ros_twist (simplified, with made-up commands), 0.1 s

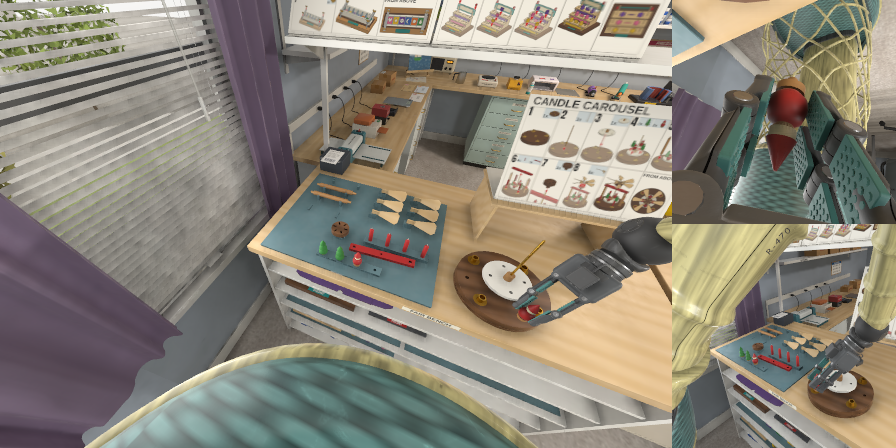R 493 -284 153, -45 47 -76, -73 -69 0, 28. Camera 125 30 660, 64 26 -72, 38 -93 0

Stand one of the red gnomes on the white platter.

twist: {linear: {x: 0.206, y: -0.126, z: 0.026}, angular: {x: 0.01, y: -0.03, z: -0.42}}
gripper: {position: 0.015}
